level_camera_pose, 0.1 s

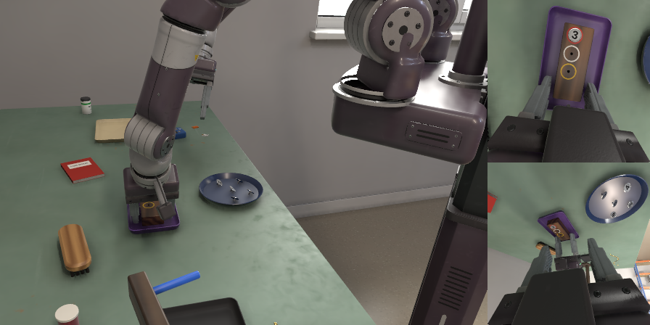R -111 308 888, -10 85 -52, 99 13 2, 60. L -158 458 691, -10 91 40, 96 -2 28, 55. Camera 484, 3 44 90, 100 -6 0
R472577472490585448599513502060 L460614423490591540596498528055

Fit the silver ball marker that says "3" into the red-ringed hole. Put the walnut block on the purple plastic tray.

L461611422490591539596499528055
